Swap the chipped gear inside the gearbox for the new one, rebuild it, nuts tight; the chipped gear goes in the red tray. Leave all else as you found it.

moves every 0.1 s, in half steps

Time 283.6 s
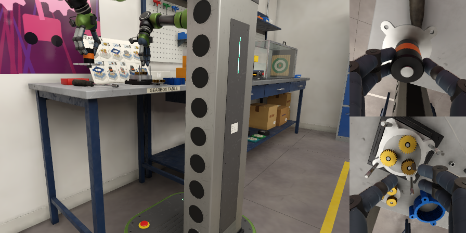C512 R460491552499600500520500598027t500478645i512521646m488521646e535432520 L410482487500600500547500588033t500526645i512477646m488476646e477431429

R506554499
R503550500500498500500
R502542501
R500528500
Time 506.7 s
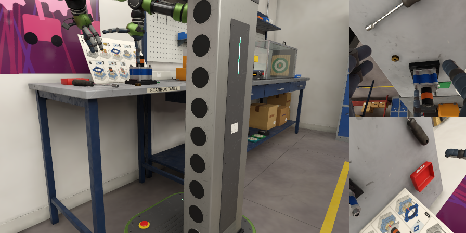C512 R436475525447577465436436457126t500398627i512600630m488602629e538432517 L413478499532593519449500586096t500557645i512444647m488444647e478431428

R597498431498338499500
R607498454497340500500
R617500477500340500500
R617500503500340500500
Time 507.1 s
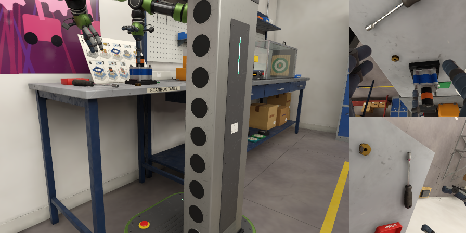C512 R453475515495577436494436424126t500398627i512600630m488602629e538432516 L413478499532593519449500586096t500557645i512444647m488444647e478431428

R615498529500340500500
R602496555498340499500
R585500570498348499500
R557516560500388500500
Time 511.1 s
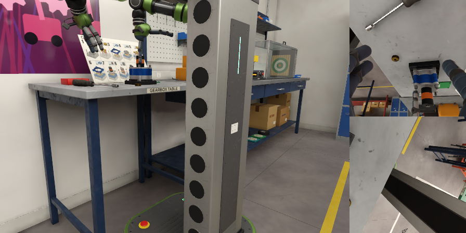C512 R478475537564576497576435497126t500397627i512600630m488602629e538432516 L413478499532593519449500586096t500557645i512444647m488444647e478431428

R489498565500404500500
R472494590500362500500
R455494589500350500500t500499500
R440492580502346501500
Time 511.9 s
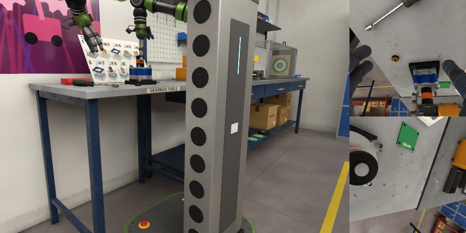C512 R461473560509576564509436576126t500397627i512600630m488602629e540432516 L413478499532593519449500586096t500557645i512444647m488444647e478431428

R429496490499346502500
R437496473499346502500
R448496456499346502500
R460498443500344500500
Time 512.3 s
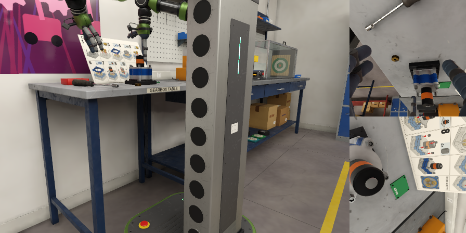C512 R449473557457577547448436557126t500399628i512600630m488602629e545432515 L413478499532593519449500586096t500557645i512444647m488444647e478431428

R475498432500344500500
R492500425500344500500
R512502423500346500500
R531502425499346502500
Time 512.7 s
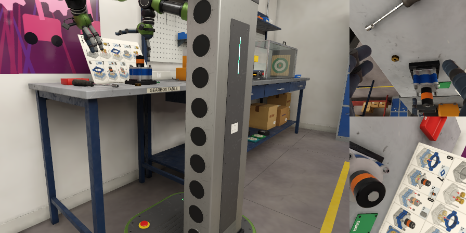C512 R445473545436577498423436497126t500399628i512600630m488602629e546432514 L413478499532593519449500586096t500557645i512444647m488444647e478431428

R548502426500346500500
R567504431500344500500
R583504440500344500500
R595504453498344499500
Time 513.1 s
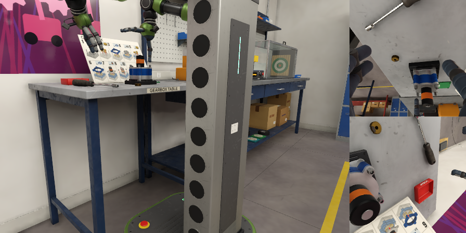C512 R454473532460577450453436440126t500399628i512600630m488602629e546432514 L413478499532593519449500586096t500557645i512444647m488444647e478431428

R605504470498344499500
R608506488500346500500
R609508510500346500500
R604508533500346500500
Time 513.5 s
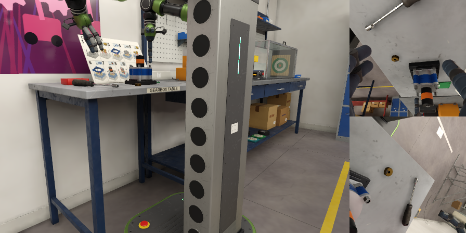C512 R472474529512577437515436425126t500399628i512600630m488602629e545432514 L413478499532593519449500586096t500557645i512444647m488444647e478431428

R592510552501352498500
R563520547501392498500
R527530524501448498500
R487528484500526500500
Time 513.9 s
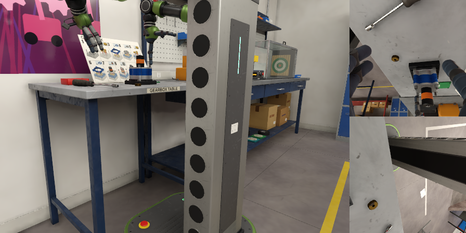C512 R485477536548577458558436449126t500400629i512600630m488602629e545432514 L413478499532593519449500586096t500557645i512444647m488444647e478431428

R449522458498592499500
R420518447494634498500t500495496
R396518461492654497500t500494495
R386516484490660497500t500494495
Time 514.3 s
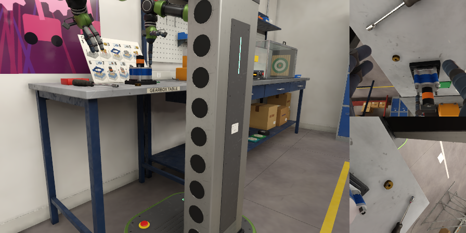C512 R474478529515580442522440423126t500399629i512600630m488602629e547432513 L414478499532593519449500586096t500557645i512444647m488444647e478431428

R383514510488662499500
R389514538487662500500t500495495
R401514562488662503500
R417514583488662503500
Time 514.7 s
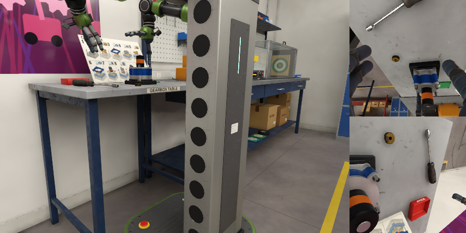C512 R454478533463580453454440435126t500398627i512600630m488602629e545432514 L413478499532593519449500586096t500557645i512444647m488444647e478431428

R440514595489662507500t500496496
R462514607491662508500t500495496
R488514613494662511500
R511512615496662512500
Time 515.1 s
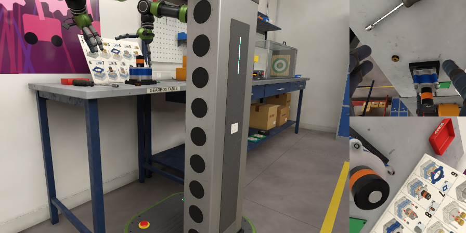C512 R444478550439579499421439495126t500394625i512600630m488602629e543432515 L413478499532593519449500586096t500557645i512444647m488444647e478431428

R540510611498662509500
R565508599498662509500t500499499
R587506581502664507500t500501500
R601508562502664507500t500501501
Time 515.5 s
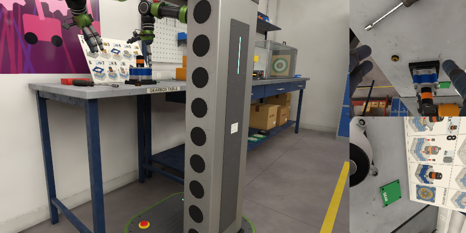C512 R452478569459578547447438558126t500394624i512600630m488602629e543432515 L413478499532593519449500586096t500557645i512444647m488444647e478431428

R613508538503664505500t500502501
R617508516505664504500
R618508489506666502500t500501501
R613506467508666499500
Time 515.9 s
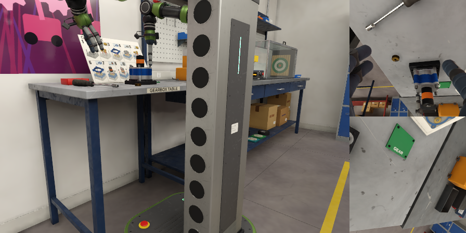C512 R471478573511579561512438578126t500397627i512600630m488602629e544432514 L414478499532593519449500586096t500557645i512444647m488444647e478431428

R604508442508666499500t500500499
R587508421508664496500
R569508402508664496500
R547508392506664492500
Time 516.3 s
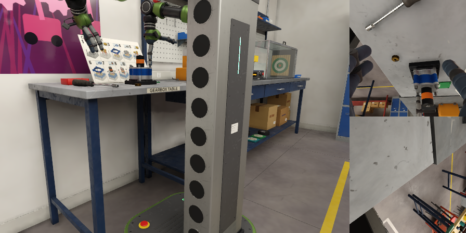C512 R487478562554579529568438539126t500399628i512600630m488602629e545432514 L413478499532593519449500586096t500557645i512444647m488444647e478431428

R525506390506656492500t500497497
R510492419503614492500t500496496
R504478452503566492500t500495496
R505476481501528493500t500496496
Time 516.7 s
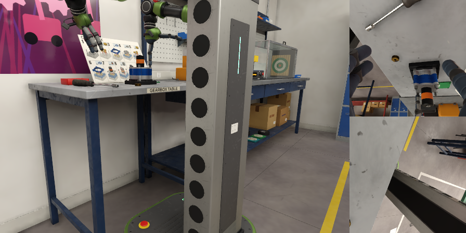C512 R489477547562578488577437486126t500398627i512600630m488602629e546432513 L413478499532593519449500586096t500557645i512444647m488444647e478431428

R505482494t500497497
Rt500499499
Rt500499499
hold
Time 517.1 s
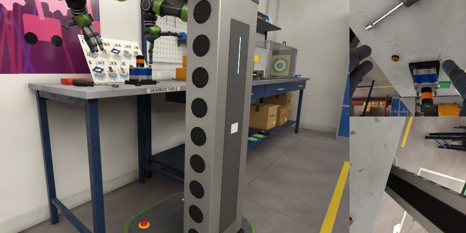C512 R490475546563577485575436483126t500398627i512600630m488602629e545432514 L413478499532593519449500586096t500557645i512444647m488444647e478431428

hold
R507498533500452500500
R506496571500402500500
R493494599500360500500
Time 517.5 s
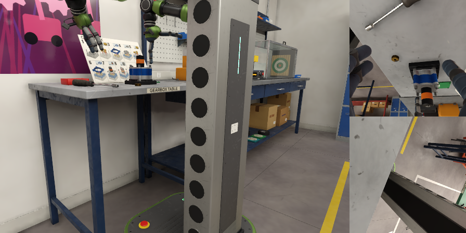C512 R490475551564576498576436498126t500398628i512600630m488602629e545432514 L413478499532593519449500586096t500557645i512444647m488444647e478431428

R472492607500346500500
R448492604502342501500
R423490598502340501500
R405492585502340501500
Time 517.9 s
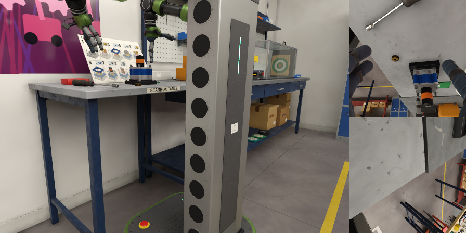C512 R484474569543577548551436557126t500398628i512600630m488602629e545432514 L413478499532593519449500586096t500557645i512444647m488444647e478431428

R390492569500340500500
R382494550500342500500
R375494526500342500500
R372496501500342500500
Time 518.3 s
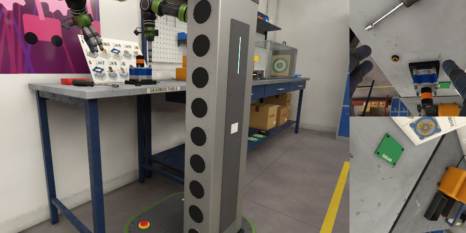C512 R464473579491577563488436576126t500398628i512600630m488602629e541432516 L413478499532593519449500586096t500557645i512444647m488444647e478431428

R376496476500340500500
R387498452499340502500
R402498433499340502500
R423498414499340502500
